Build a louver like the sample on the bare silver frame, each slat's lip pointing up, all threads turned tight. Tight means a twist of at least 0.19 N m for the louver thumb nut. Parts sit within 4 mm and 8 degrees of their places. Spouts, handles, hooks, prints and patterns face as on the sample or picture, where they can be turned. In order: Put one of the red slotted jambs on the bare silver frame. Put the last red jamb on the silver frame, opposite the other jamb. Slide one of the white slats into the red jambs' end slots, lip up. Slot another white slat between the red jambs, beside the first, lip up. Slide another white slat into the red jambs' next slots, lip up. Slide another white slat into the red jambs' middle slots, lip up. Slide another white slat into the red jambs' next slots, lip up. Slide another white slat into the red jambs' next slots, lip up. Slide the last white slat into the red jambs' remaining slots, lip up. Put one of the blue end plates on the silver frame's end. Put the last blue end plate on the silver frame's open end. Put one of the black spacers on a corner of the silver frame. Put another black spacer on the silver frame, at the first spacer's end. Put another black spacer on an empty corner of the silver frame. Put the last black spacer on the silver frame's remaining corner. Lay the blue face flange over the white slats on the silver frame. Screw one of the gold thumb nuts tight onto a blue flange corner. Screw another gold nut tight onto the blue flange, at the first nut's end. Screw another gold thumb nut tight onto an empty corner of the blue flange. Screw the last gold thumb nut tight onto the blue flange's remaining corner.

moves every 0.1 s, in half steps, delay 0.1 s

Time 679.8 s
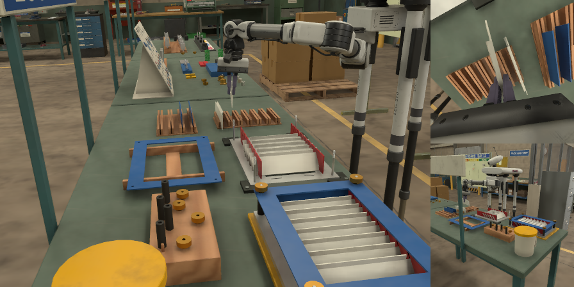C521 R512592617493600501401493508006e592539568

R528502455495536481500
R526504455495534482500
R526504455495534482500
R526502455494534484500
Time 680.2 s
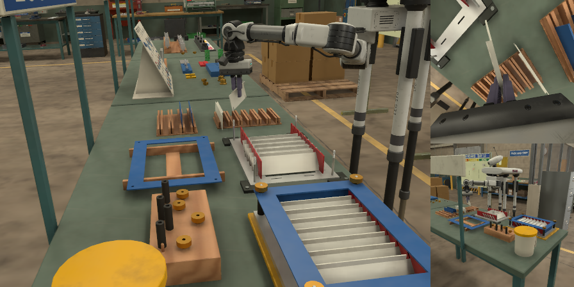C521 R517593608506600498406506533006e594540567

R526502455492536483500
R527502453491536485500
R527502453491536485500
R525500452489534486500
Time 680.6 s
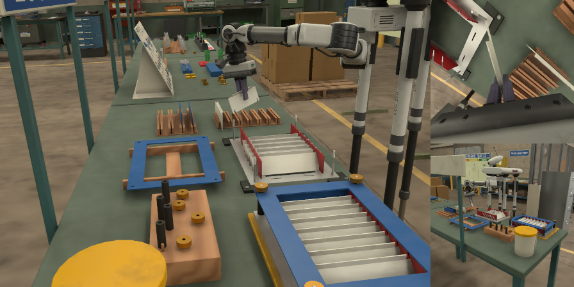C521 R523593598515598490418518554006e595539566

R524500454489534486500
R525500452487534485500
R525500452486536487500
R523500451485536489500
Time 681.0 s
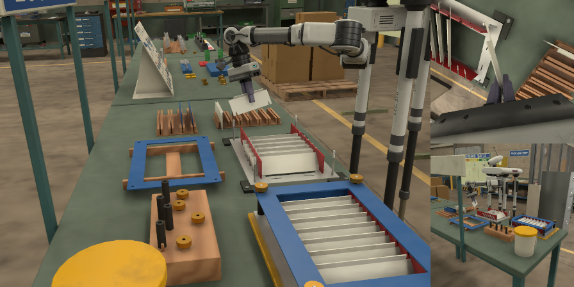C521 R528594589521595477436531570006e598538565

R523502453487534490500
R521502452487534490500
R521500450484534491500
R521500450483536493500
